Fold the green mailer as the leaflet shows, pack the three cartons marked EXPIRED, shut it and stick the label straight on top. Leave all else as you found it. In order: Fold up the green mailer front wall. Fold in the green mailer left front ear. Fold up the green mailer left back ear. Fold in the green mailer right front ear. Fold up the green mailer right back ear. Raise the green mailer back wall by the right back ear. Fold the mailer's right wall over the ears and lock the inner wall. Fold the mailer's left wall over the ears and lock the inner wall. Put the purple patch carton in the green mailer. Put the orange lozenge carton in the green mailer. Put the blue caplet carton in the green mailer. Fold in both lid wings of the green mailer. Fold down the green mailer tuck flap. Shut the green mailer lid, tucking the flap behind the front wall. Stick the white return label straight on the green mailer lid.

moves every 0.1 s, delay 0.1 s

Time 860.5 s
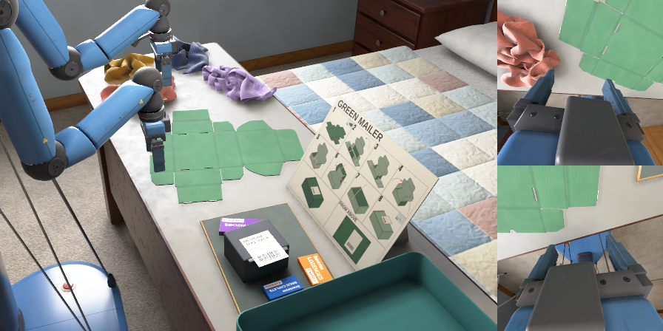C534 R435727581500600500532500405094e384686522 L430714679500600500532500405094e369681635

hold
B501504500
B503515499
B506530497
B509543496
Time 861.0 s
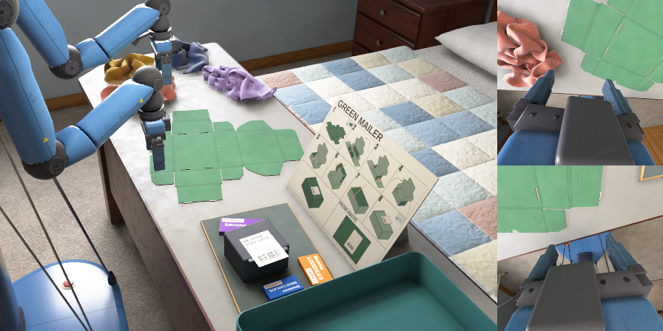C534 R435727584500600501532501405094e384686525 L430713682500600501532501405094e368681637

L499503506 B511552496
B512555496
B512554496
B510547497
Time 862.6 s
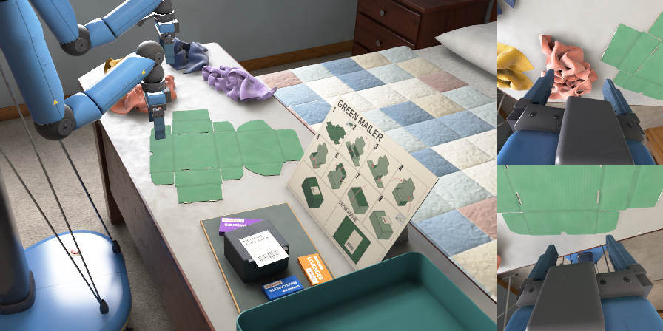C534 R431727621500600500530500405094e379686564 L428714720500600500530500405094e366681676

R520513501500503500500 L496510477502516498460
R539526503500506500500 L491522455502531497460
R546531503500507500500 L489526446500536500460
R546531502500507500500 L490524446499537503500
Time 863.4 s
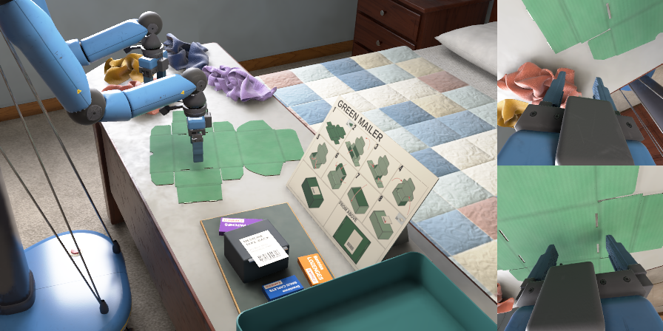C534 R461748623500600500515500401094e396681575 L422731683500600501446500416054e348686661

R503511500 L489525447499536500460
L489525447499536500460
R500500500 L490527448499536500500
L492529453499534499500
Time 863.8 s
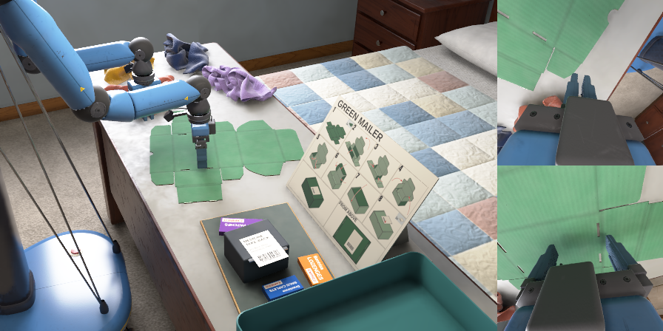C534 R462753623500600500513500401094e399680576 L417742660499600501410500457004e338687658

L494527470499524500500
L497522487499512500500
L500512497
hold
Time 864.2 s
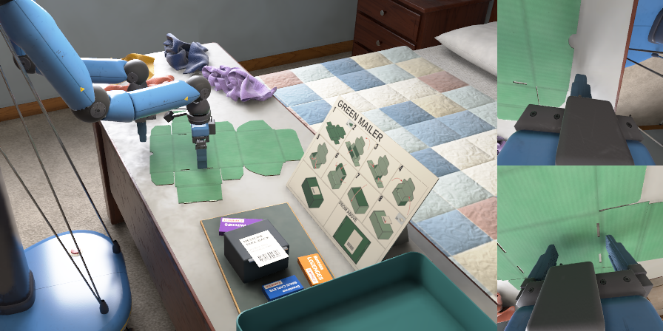C534 R462753623500600500513500401094e399680576 L415753648500600500401500487000e336687658

L501500500
hold
R500501500 L501501500
R499508499 L503506500
R499514499499500501500 L506511501
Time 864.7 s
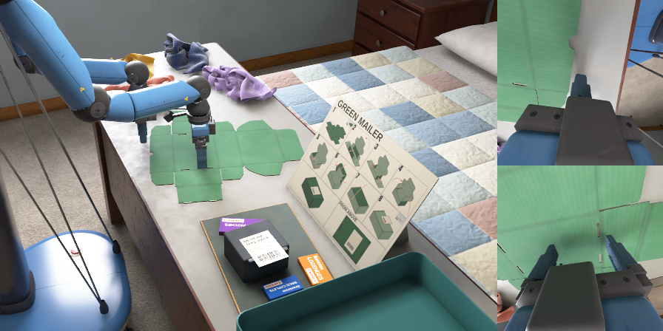C534 R462753623500600500513500401094e399680576 L415754649500600500401500486000e336687658

R499514499 L509508501
R500511500 L510503501
L509502502
R500512499 L507501502500500499500
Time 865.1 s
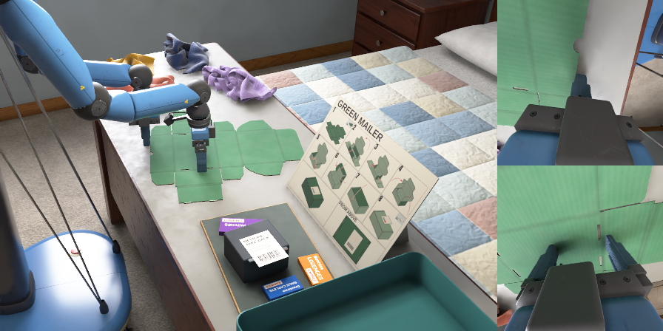C534 R462756623500600500513500401094e400679577 L418756649500600500401500486000e340687658

L506498501501500497500
R499512499 L506494501501500495500
L507489501501500490500
L509485501502500485500
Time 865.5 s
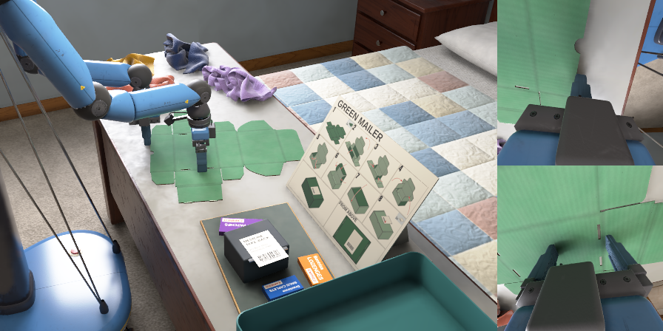C534 R462756623500600500513500401094e400679577 L418756649503600501401503486000e338687658

L512482501502500482500
L516480501502500481500
L520479501502500482500
L524481501502501483500
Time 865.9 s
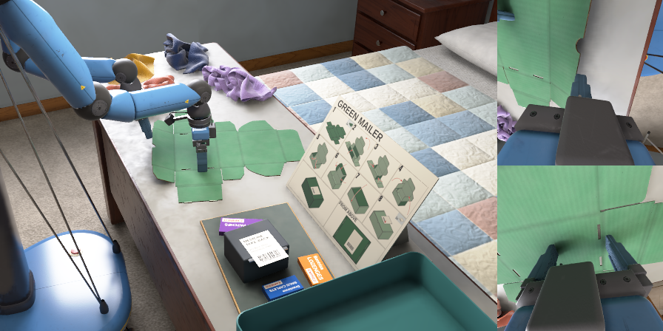C534 R462756623500600500512500401094e401679577 L421749650526597504404526487000e327686660

L530485502501501489500
L535489503500500496500
L537496504
L536503505
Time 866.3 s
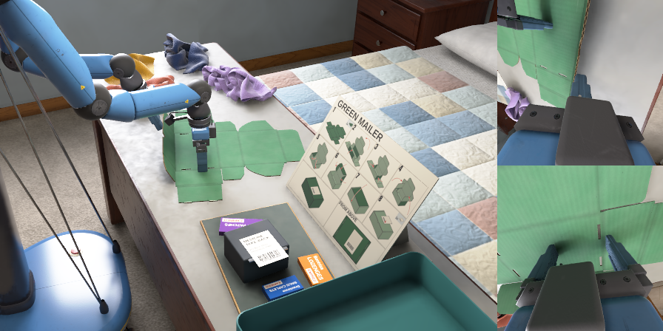C534 R463756623501600500512500401094e401679577 L429742650540592506409540488000e329686659

L533510505
L525513505500500499500
L496500508497500498500
L467487514495499497500
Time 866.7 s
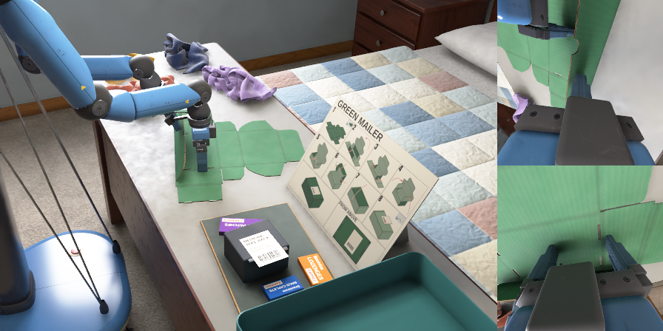C534 R463756623500600500512500401094e400679577 L444744652541591505410541488000e341687658

L455493521494499495500
L456509528494499495500
L469525535494499496500
L484531536494500496500
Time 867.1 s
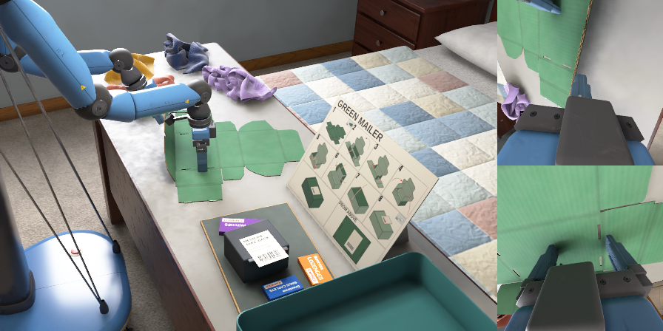C534 R463756623500600500512500401094e401679577 L427743661547588498413546483000e320685656

L494521523496500497500
L499508508
hold
L501500500
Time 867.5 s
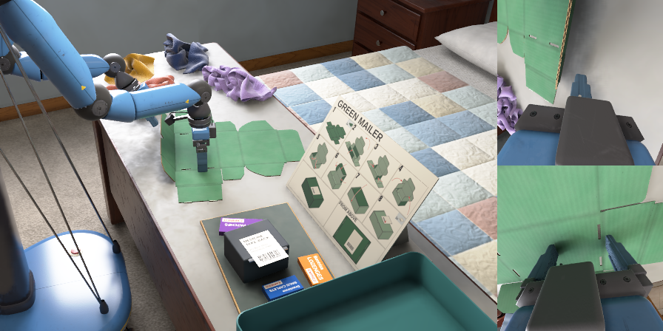C534 R463756623500600500512500401094e400679577 L422752671551586492415548480000e319684651

hold
hold
L502501501
L503502501
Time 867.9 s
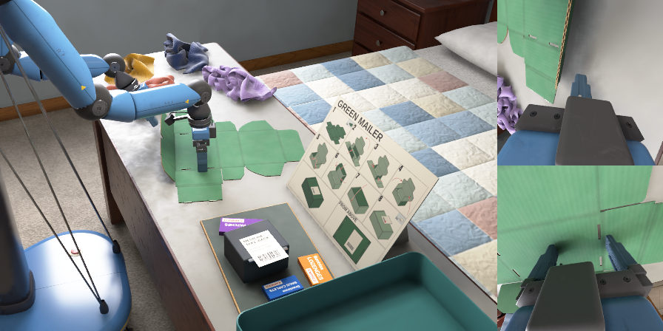C534 R463756623500600500512500401094e400679577 L422752671550586492415548481000e318684651

hold
hold
hold
L519499504
L535498508499501501500
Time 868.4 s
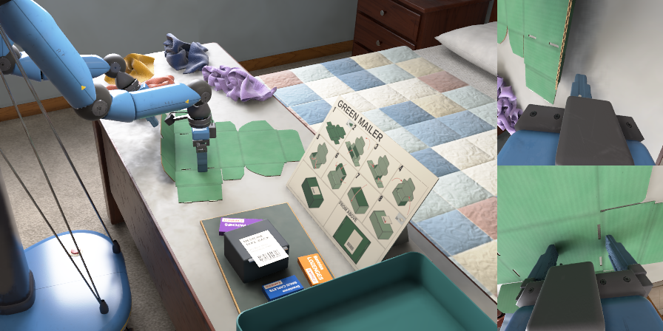C534 R463756623500600500512500401094e400679577 L422752671550586493415548481000e319684651

L538494508490502503500
L534490503483502505500
L534489491491504515500
L533491478504507525500
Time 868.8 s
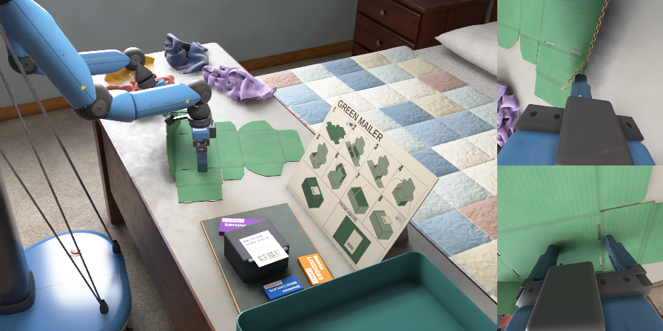C534 R463756623500600500512500401094e400679577 L437749673547586480412542477000e336687657

L523498469510507530500
L510506464511505529500
L496514465510502519500
L487520470508501507500
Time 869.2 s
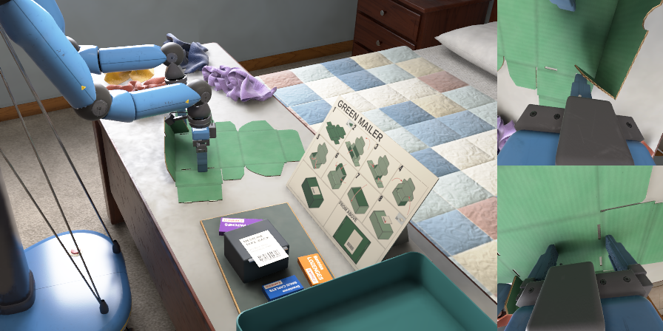C534 R463756623500600500512500401094e400679577 L446748661507599487401505487000e363683660

L489515482504500501500
L498504498500500499500
L509489522494499493500
L516478542490499487500
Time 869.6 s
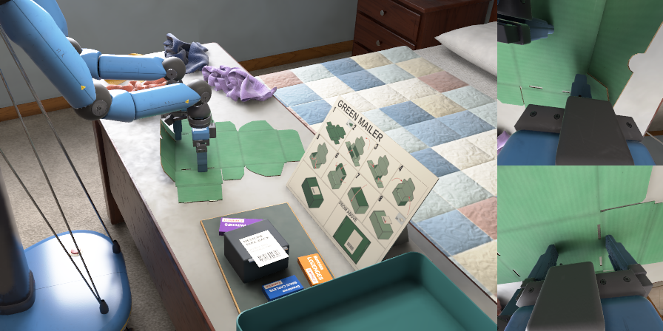C534 R463756623500600500512500401094e401679577 L442753653501600495401500488000e363684657

L506483546492499490500
L497494540497496497500
L509504532499479501500
L527509527498460503500
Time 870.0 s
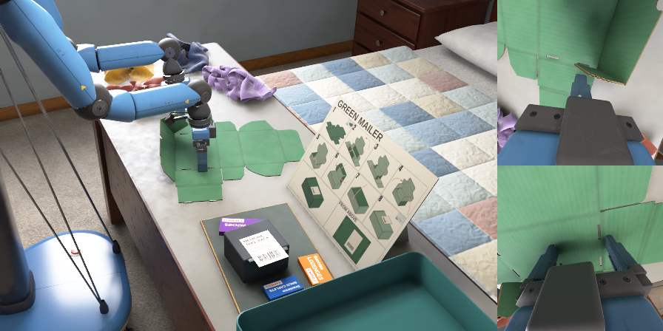C534 R463756623500600500512500401094e400679577 L444747671514598485402512484000e358685662

L535511524497451503500
L536510522497449503500
L538508519497449503500
L540507516497450502500
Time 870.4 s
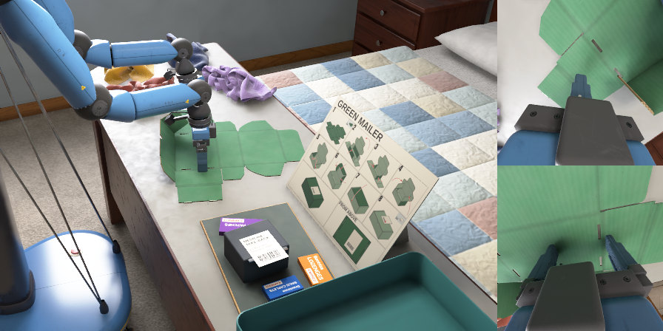C534 R463756623500600500512500401094e400679577 L457751682518598492435506425000e370681666

L540505512497452502500
L538504509497455502500
L525502506498470502500
L509501502499488501500
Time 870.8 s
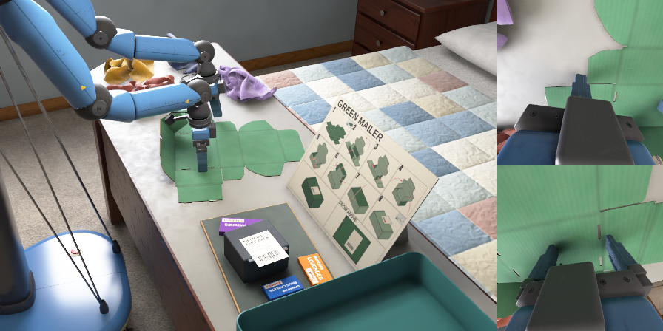C534 R463756623500600500512500401094e400679577 L474753687518598501502501400000e390670670

hold
hold
hold
hold
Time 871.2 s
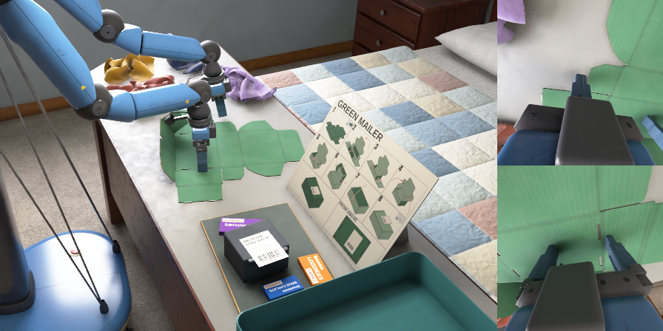C534 R463756623500600500512500401094e400679577 L476752688517599502512500401000e394667670

L502502501
L502503501
hold
hold
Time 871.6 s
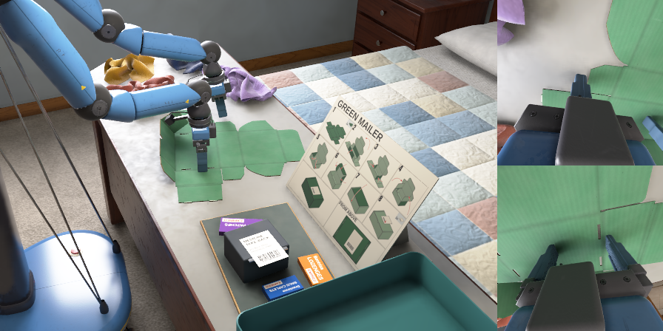C534 R463756623500600500512500401094e400679577 L476753688517599502512500401000e394667670

L501507497
L500513494500501500500
L501510492
L502504492
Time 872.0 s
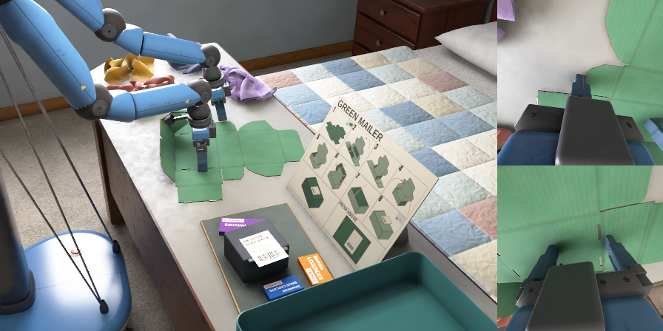C534 R463756623500600500512500401094e400679577 L476756687517599502512500401000e395666670

L502502494
hold
L502502496497500500500
L502500495494500500500
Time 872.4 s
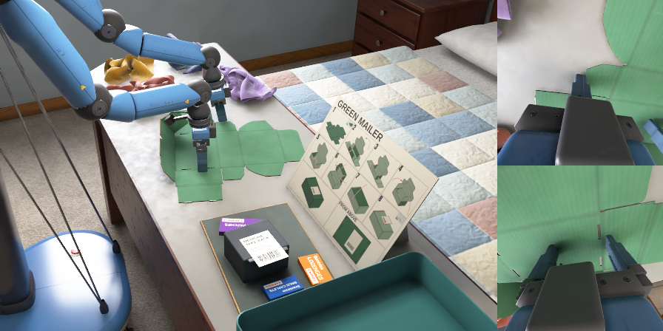C534 R463756623500600500512500401094e400679577 L476756686517598503511501401000e395667669

L502495495489500499500
L502490493485500499500
L503486490482500498500
L503484487481500498500
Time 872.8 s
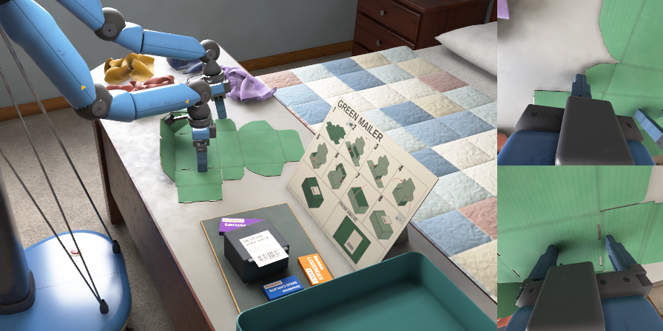C534 R463756623500600500512500401094e400679577 L476752685519597487511485402000e394667672

L503485483481500498500
L504487480483500498500
L504491477490500499500
L504492477496500500500
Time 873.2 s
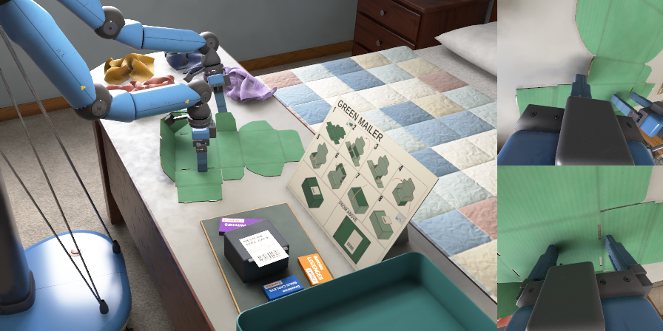C534 R463756623500600500512500401094e400679577 L477745678522591464510461409000e393667676

L504497476
L504501477
L504506478
L504511480
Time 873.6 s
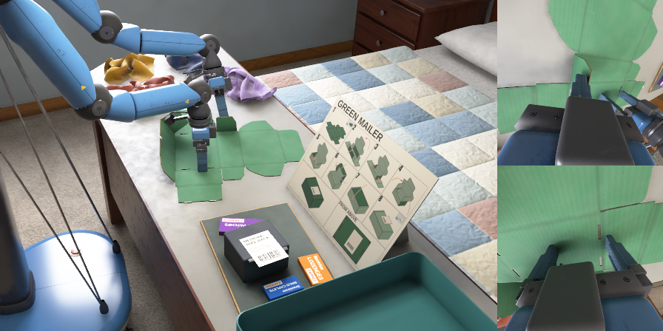C534 R463756623500600500512500401094e400679577 L479744667522590462510460409000e392668671

L503515482
L503517485
L502517489
L502516493
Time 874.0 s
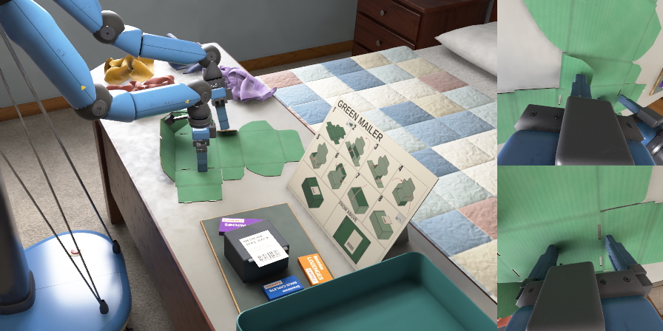C534 R463756623500600500512500401094e400679577 L479750660522590462511459409000e394667668

hold
L501504500
hold
hold
